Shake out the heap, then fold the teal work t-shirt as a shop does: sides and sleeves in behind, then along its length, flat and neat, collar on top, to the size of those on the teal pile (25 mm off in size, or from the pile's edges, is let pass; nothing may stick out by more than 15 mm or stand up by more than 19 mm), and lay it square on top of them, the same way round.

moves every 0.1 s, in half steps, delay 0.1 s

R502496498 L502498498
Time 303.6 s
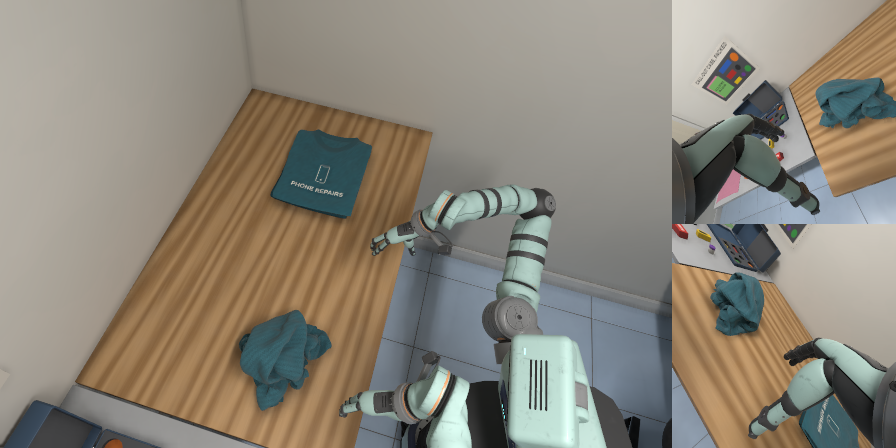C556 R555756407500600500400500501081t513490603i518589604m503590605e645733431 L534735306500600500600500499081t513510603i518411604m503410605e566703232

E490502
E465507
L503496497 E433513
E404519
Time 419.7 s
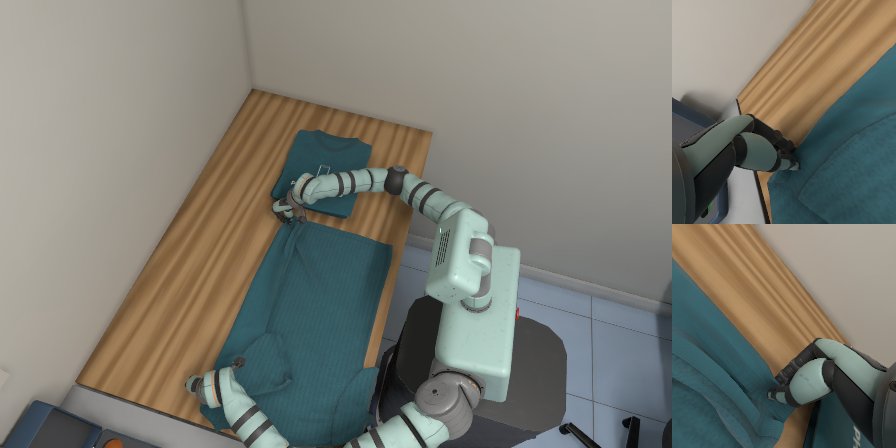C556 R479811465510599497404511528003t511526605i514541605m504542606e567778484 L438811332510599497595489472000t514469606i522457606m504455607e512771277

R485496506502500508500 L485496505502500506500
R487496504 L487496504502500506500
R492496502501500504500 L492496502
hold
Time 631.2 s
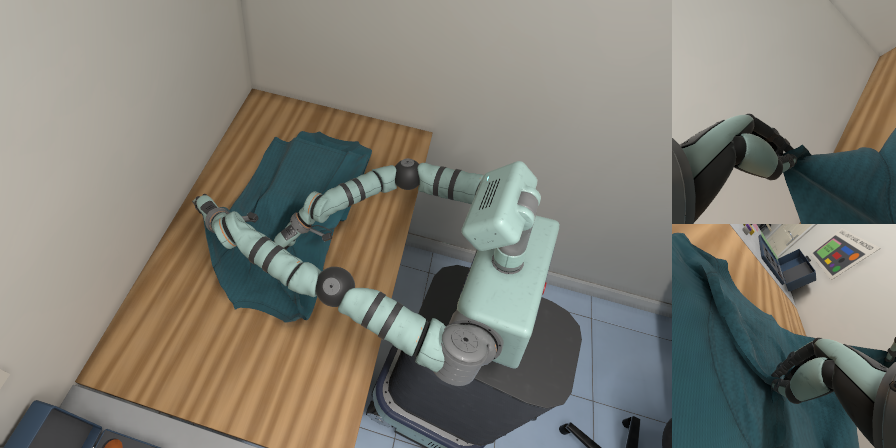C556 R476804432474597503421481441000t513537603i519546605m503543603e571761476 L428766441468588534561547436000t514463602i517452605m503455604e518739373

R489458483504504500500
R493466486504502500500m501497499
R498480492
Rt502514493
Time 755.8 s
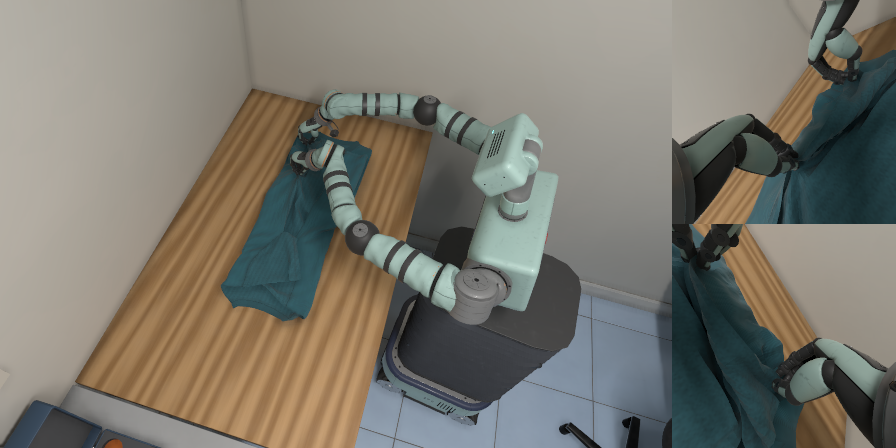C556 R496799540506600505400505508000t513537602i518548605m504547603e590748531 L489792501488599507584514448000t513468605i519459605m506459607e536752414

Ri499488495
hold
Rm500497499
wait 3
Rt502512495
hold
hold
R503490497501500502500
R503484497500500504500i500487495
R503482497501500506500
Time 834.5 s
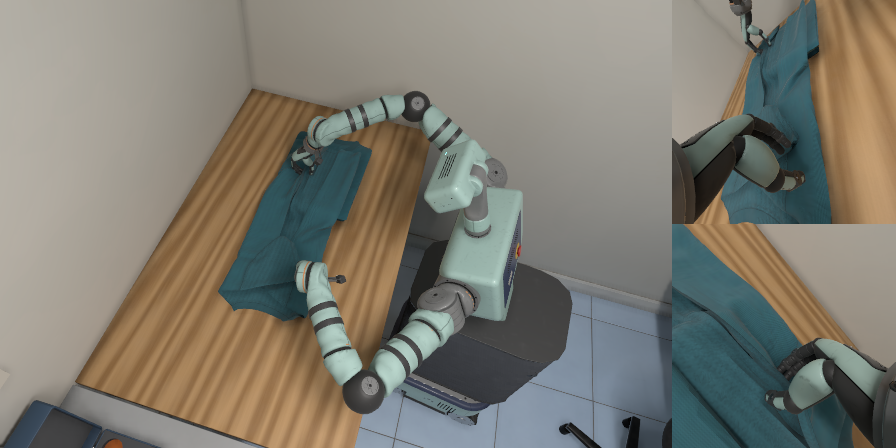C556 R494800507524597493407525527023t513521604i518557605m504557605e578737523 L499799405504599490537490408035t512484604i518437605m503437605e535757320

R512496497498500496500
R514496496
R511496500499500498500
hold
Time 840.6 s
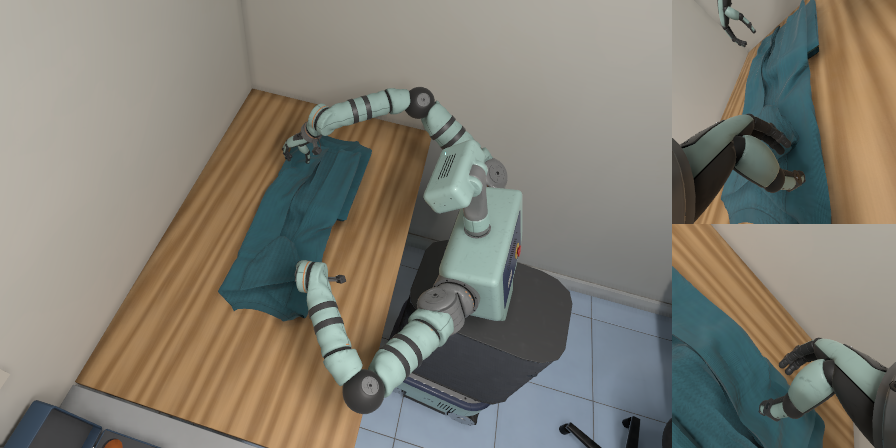C556 R487783505511599497405511528051t512508605i518571605m503571606e577732519 L499799405504599490537490408035t512484604i518437605m503437605e535758320

R480500474i500502500
R480502474t500495500i500505500m500505500
R483502477
R492500486
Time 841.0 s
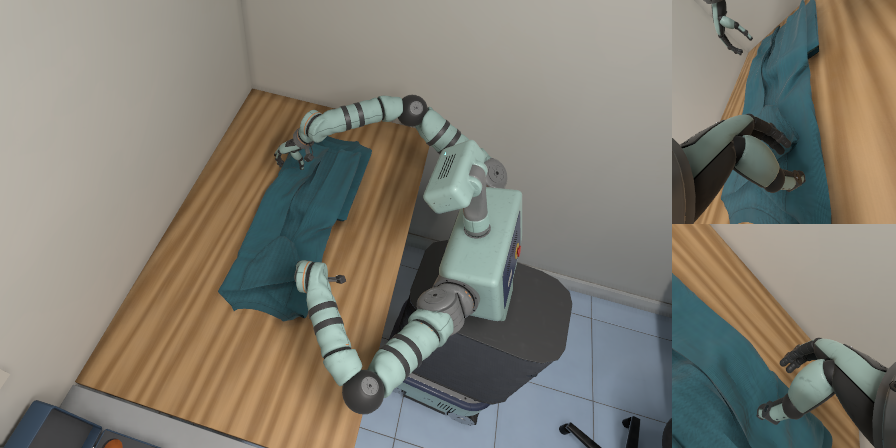C556 R482784500511599497405511528058t512504605i518575605m503575606e573734514 L499799405504599490537490408035t512484604i518437605m503437605e535758320

hold
R504496500
hold
hold
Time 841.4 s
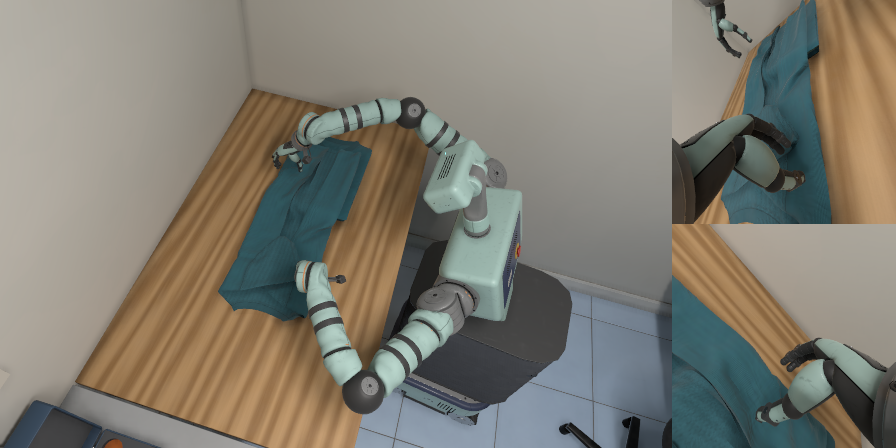C556 R481784499510599497405511528062t512502605i518577605m503577606e572734513 L499799405504599490537490408035t512484604i518437605m503437605e535758320

hold
R508510503501512506500t500501500i500499500
R512524508504522509500t501506500i500495500m500498499
R514526507504526509500t501501500i500498500m500499500
R514528507504528509500t501508500i500494500m500496500e501488487
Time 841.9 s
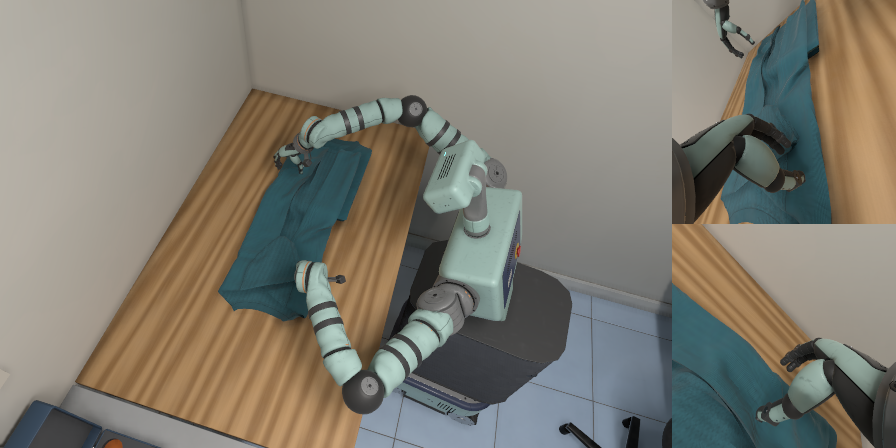C556 R482788500506600498408506539057t513505605i518574605m503576605e574732513 L499799405504599490537490408035t512484604i518437605m503437605e535758320

R514528507504526509500t500498500i500502500m500500501
R513526505504524509500m500501500
R509526505502516506500
R505526502
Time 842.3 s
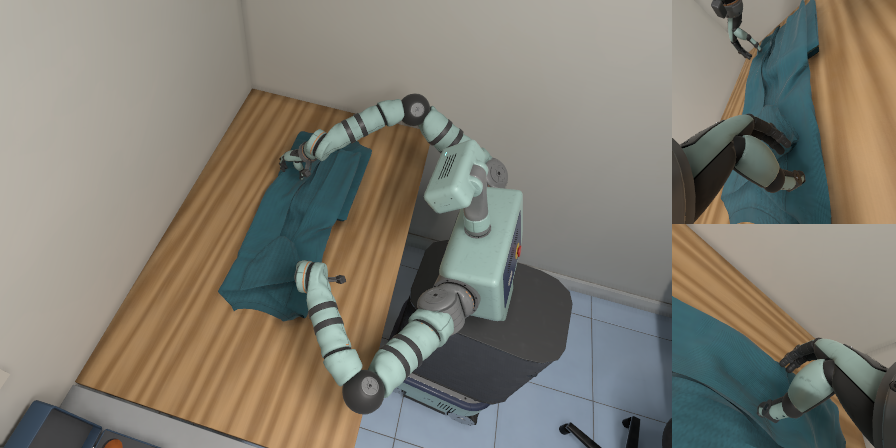C556 R484795501499600500417499556058t513505605i518575605m503575606e574730510 L499799405504599490537490408035t512484604i518437605m503437605e535757320

R504526500
R503522501
R503514501
R503508501
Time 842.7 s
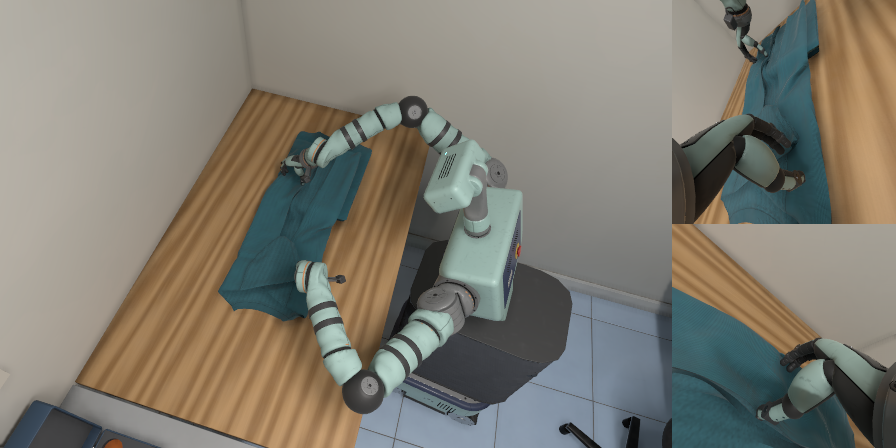C556 R484800501499600501417499556059t513504605i518575605m503576605e573731510 L499799405504599490537490408035t512484604i518437605m503437605e535757320

R503506501
R503506501
R504504500
R504500500
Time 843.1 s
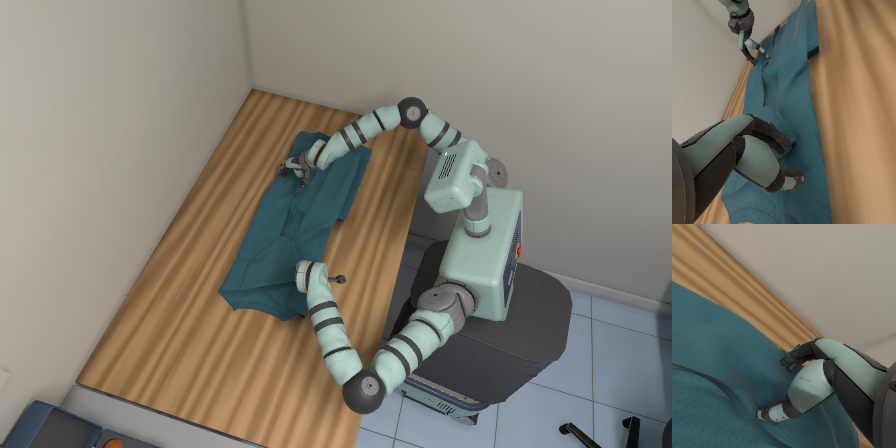C556 R484802501499600501417498556059t513503605i518575605m503576605e572732510 L499799405504599490537490408035t512484604i518437605m503437605e535757320

R503486501500500500500m500499500
R503472501t500499499
R503462501
R503460497
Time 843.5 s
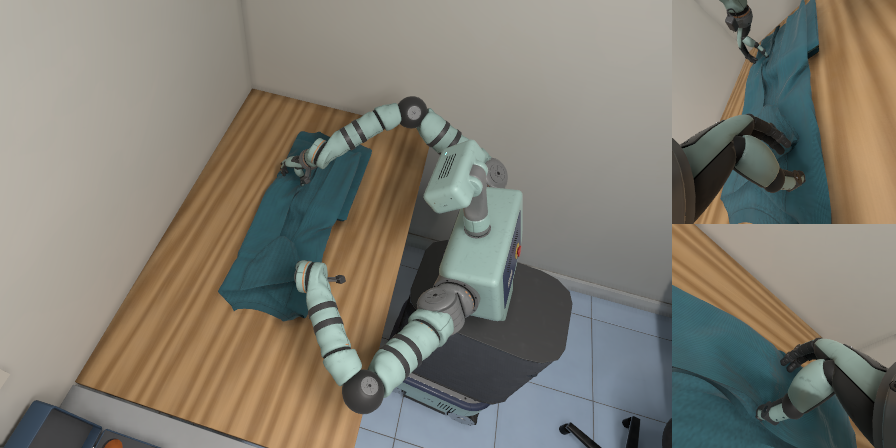C556 R484799501499600501417498556059t513503604i518576605m503575605e573731511 L499799405504599490537490408035t512484604i518437605m503437605e535757320

R494474481500496500500t500501500i500499500
R482490464500492500500m500499500
R478498455500492500500
R479500457500492500500i500499500e476518465
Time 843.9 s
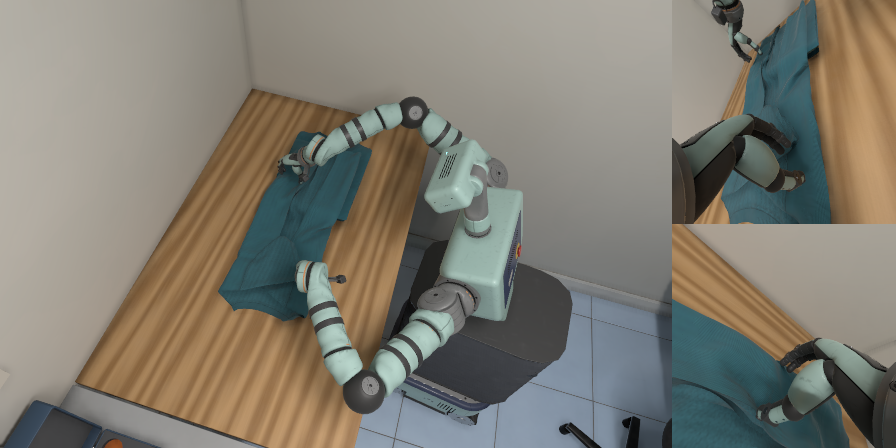C556 R481795496499600501415499553058t513504604i518575605m503575605e570732506 L499799405504599490537490408035t512484604i518437605m503437605e535757320

R489508474
R499518494
R505522502
R505522502
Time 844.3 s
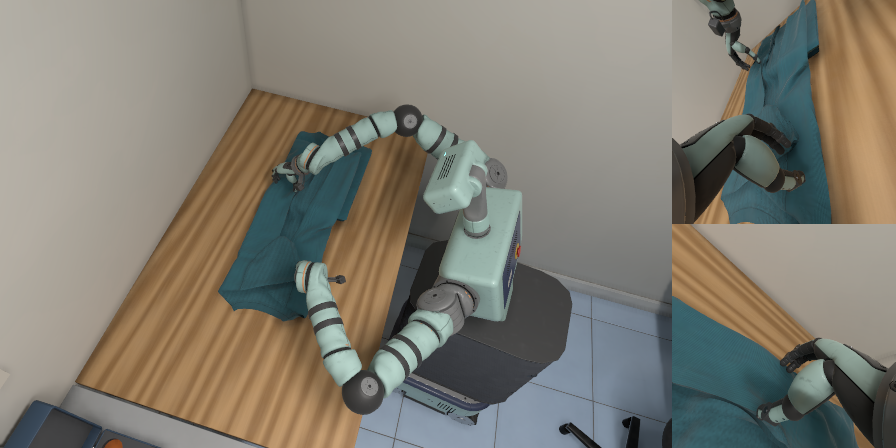C556 R479798491499600501414499551058t513504604i518574605m503574605e568734504 L499799405504599491537490408035t512484604i518437605m503437605e534758320

R503518501
R503510501
R503506501
R503506501
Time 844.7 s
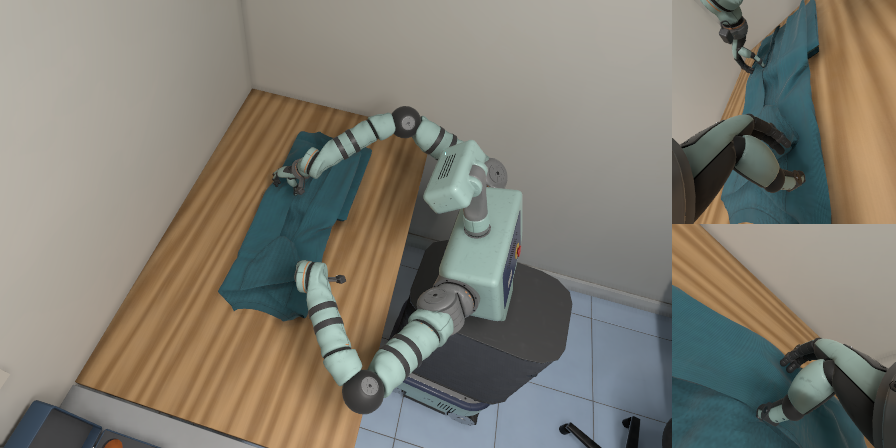C556 R479802491499600501414499551058t513504604i518574605m503574605e568735504 L499799405504599490537490408035t512484604i518437605m503437605e534758320

hold
R504498500
R503484501
R503470501t499501501m501500500
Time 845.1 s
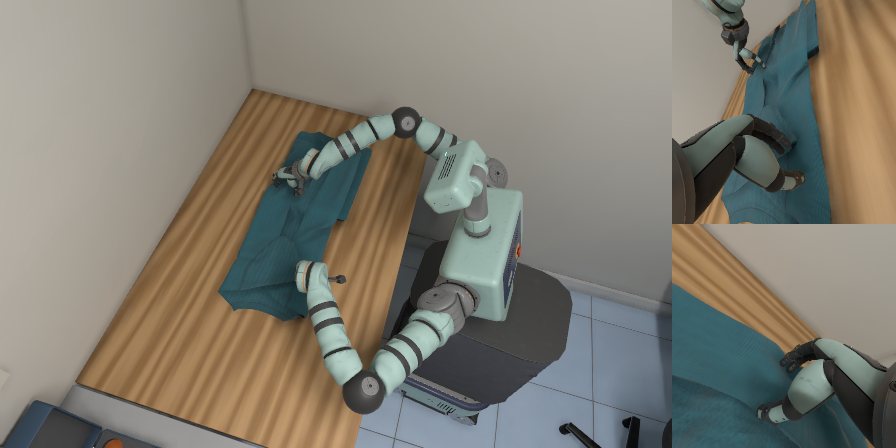C556 R479802491499600501414499551058t513504604i518574605m503574605e568735504 L499799405504599490537490408035t512484604i518437605m503437605e534758320

R504462500
R505458502500498500500t500499500i500501500m500501500
R507456517498486494500
R510452533495474489500t500498500i500502500m500502500
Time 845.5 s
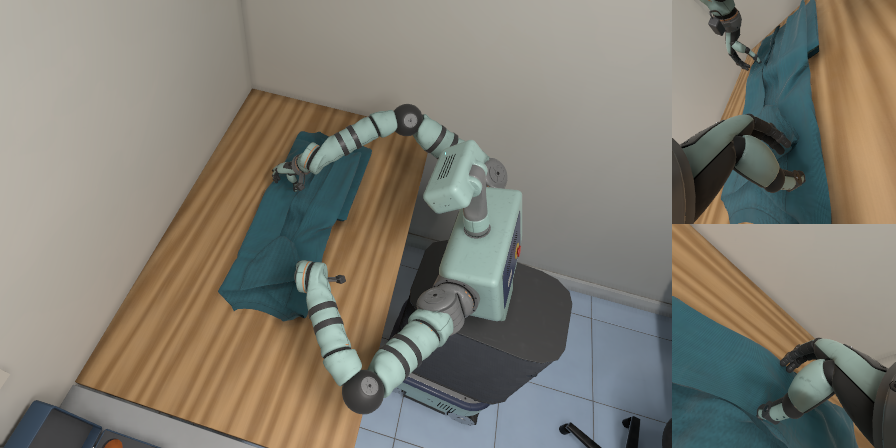C556 R479794491500600501413499549058t512504605i518574605m504575605e570733506 L499799405504599491537490408035t512484604i518437605m503437605e535757320

R512452538494468485500
R511454536494470485500t500499500
R510472522495482493500
R507488506497494499500
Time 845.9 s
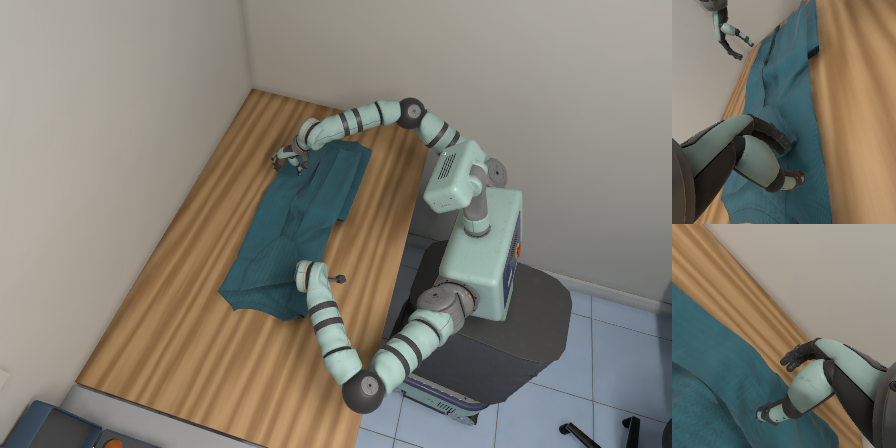C556 R481785499510599497405510529061t512502605i518576605m504576605e572735513 L499799405504599490537490408035t512484604i518437605m503437605e535757320

hold
hold
R509498476505486502500t500502500i500498500m500498500 L481492512502506504500t501501500m500499500
R517498453509472505500t500504500i500497500e502488495 L460488524503512507500i500499500
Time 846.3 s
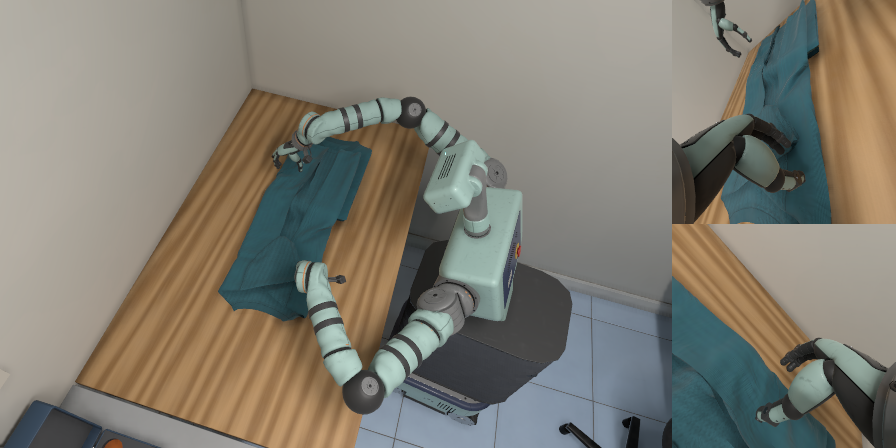C556 R481784499510599497405510528061t512502605i518576605m504576605e572735513 L499799405504599491537490408035t512484604i518437605m503437605e535757320

R520498446509468505500t500502500i500498500 L455488526503514507500
R522496445509468505500t500502500i500498500 L455488526502514510500t500501500m500499500
R522496445507470506500t501509500i500494500m500496500 L455488526502514510500
R522496445507470506500t500504500i500495500m500495500 L455488526504514509500t500501500i500499500
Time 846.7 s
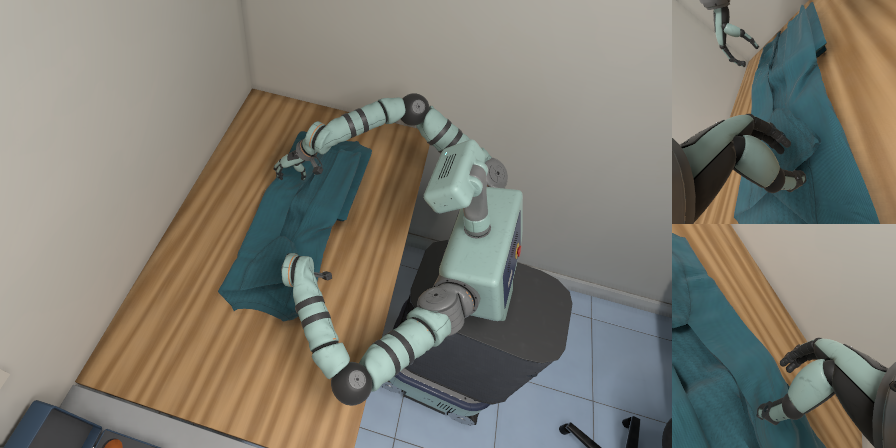C556 R485784488506600506400506506056t513505605i518574605m504574605e574731513 L489797410498600493528493404036t513485604i518436605m503436606e528762326

R522498445509468505500t500504500i500496500m500495500 L455488526504514509500t500501500
R521498447509468505500m500499500 L455488526504516509500t500501500i500499500m500499500
R521498447507468506500t500509499i500494500m500498500 L455488526505516511500t500501500
R520498446507468506500t500503500i500497500m500496500 L456490525505514511500
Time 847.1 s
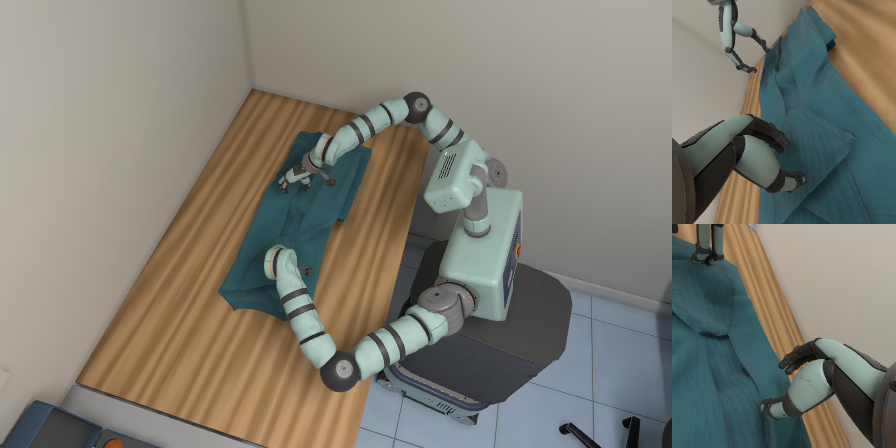C556 R489784474498599514402501479046t513511605i518568605m504570605e575729513 L476795417490599497515498401038t513486604i518435605m503435606e520768337

R517504438507468506500t500506500i500495500 L465496526503512507500
R513512435507470506500t500498500i500501500 L474502526502512506500
R510516432507470506500i500501500e479510472 L479504527501510506500
R508516433509470505500e479514472 L479504527501510506500
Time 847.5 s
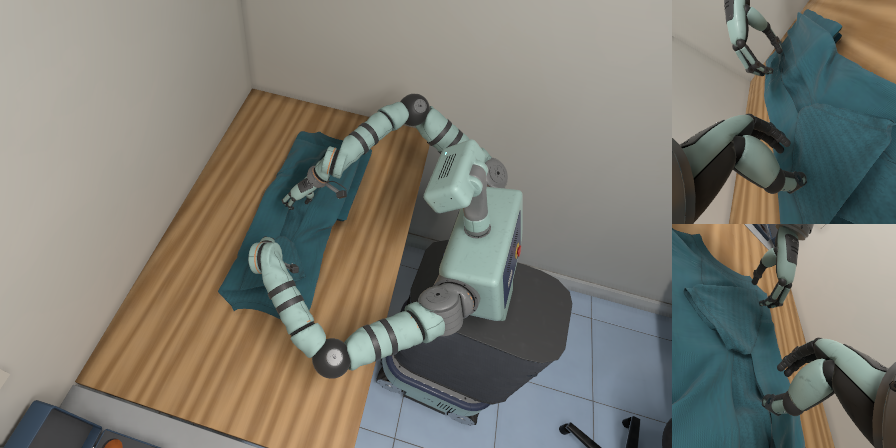C556 R492787460490598519410499456038t513515604i518564605m504566605e573730509 L468796423485599500505501400039t513486604i518435605m503435606e517771345

R510514432507472506500e475522472 L479504527502512504500
R510516432506472504500e476522469 L479506527502512504500
R508516433506470504500 L479506527502512506500
R510514432507470506500 L479504527502510506500
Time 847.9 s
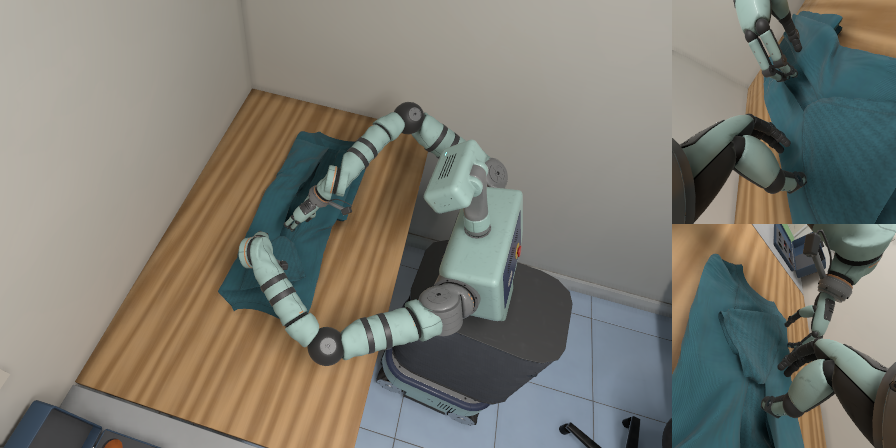C556 R493791445482596522422499437040t513513604i518565605m504566605e568733502 L463798428483598503496502400039t513486604i518435605m503435606e514774353

R511514434507470506500 L479504527502510504500
R509514440505472507500 L482504523502510504500
R506508463502484504500 L489502516502506504500
R504500489
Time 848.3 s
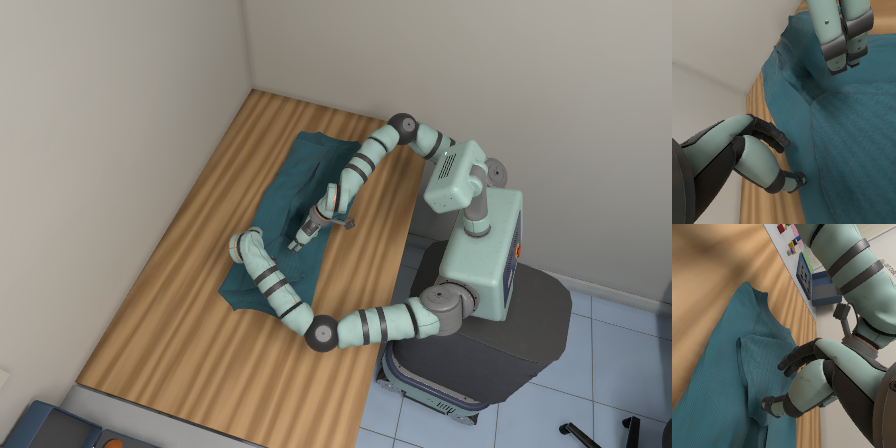C556 R494794431474594521437500422040t513513604i518565605m504566605e565737496 L458799434481598505488503401039t513486604i518435605m503435606e512775360

R504496500500498500500
hold
hold
hold
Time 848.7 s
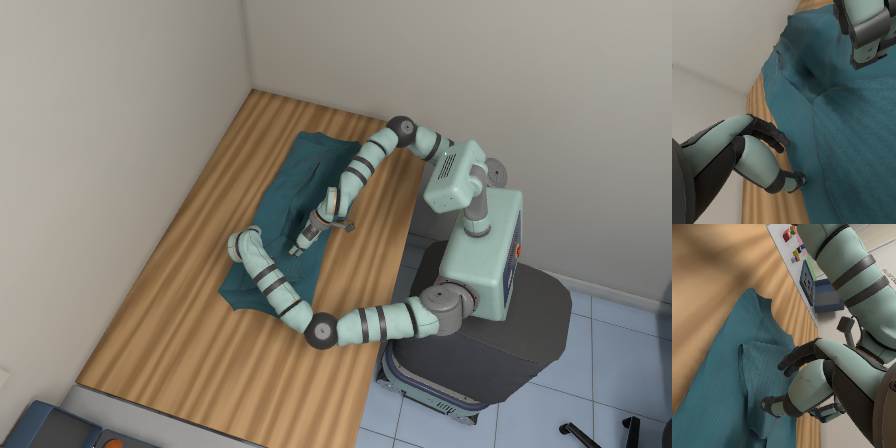C556 R494794430473594521438500421040t513513604i518565605m504566605e565737496 L458799434480598506488503401039t513486604i518435605m503435606e512775360

hold
R498512486499494503500 L504506500
R493526473498486505500 L504514500
R490532467498482505500 L502518499
R490532467498482505500 L503518501
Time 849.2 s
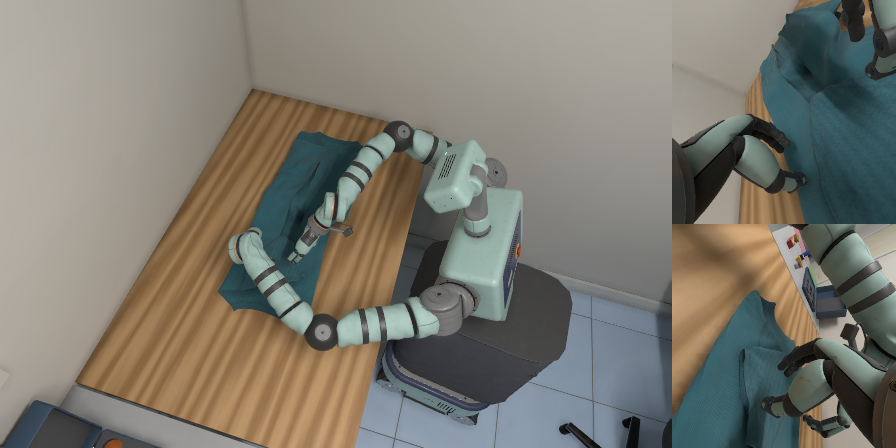C556 R492800425470594518445498416040t513513604i518565605m504566605e562743494 L457803434480598506488503401039t513486604i518435605m503435606e512777360

R490530467498482505500 L503516501
R491528469498482505500 L503514501
R497516482 L504508500
hold
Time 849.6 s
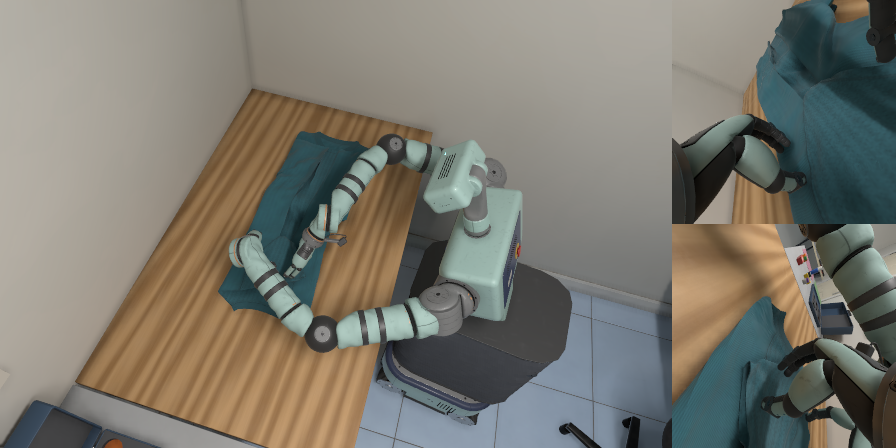C556 R489806419465593513455496411040t513513604i518565605m504566605e559751490 L457806434480598506488503401039t513486604i518435605m503435606e512779360

hold
hold
hold
R503498501
R503502501 L503500501
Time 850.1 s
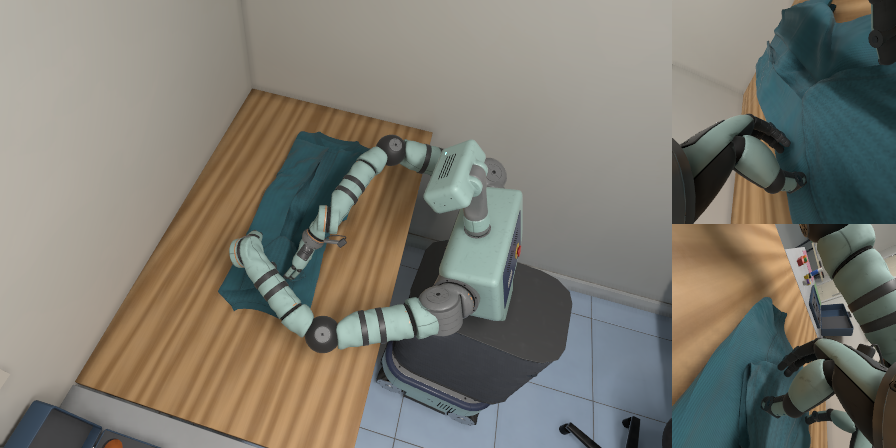C556 R489806419465593513455496411040t513513604i518565605m504566605e559751490 L458806434480598506488503401039t513486604i518435605m503435606e512779360

R504508500e498506496 L503506501
R504512500 L503512501
R503514501 L503514501
R503514501 L503512501
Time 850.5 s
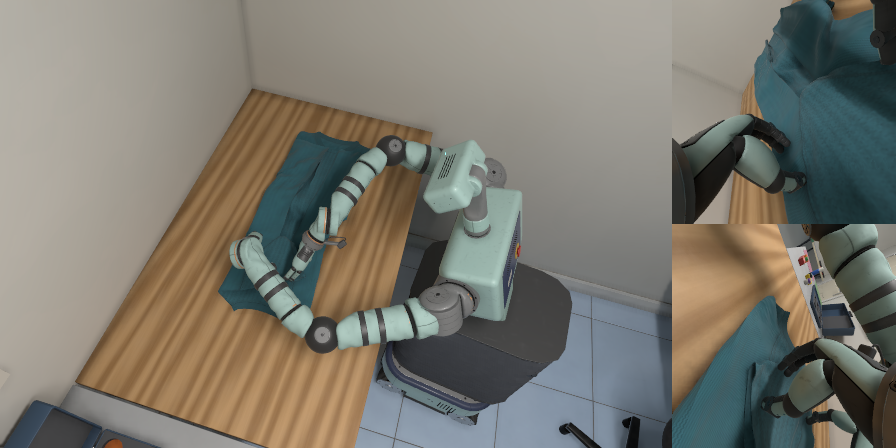C556 R489809419465593513455496411040t513513604i518565605m504566605e559752490 L457809434480598506488503401039t513486604i518435605m503435606e513780360

R505516502 L504512498e500502504
R505510502 L504508498
R504502500
L503500501t500501500
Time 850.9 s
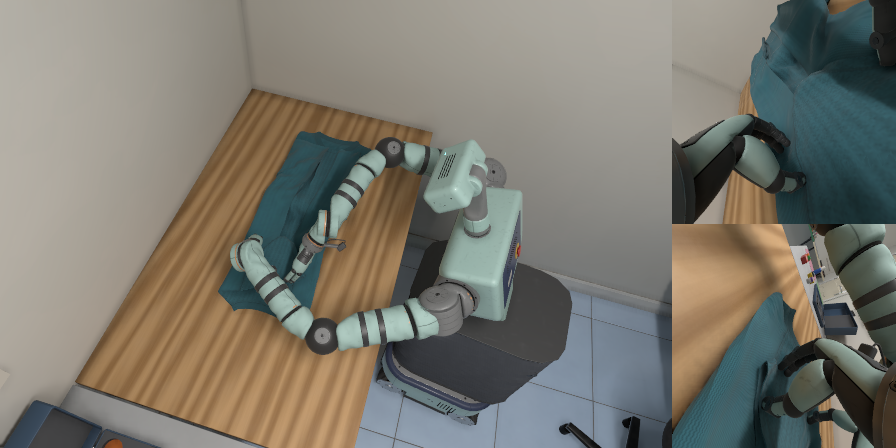C556 R489811419465593513455495411040t513513604i518566605m504566605e559753490 L457811434480598506488503401039t513486604i518435605m503435606e513780359

R503500501 L503500501
Ri500499500
hold
Lt501501501
L502500499503500501500t502501501
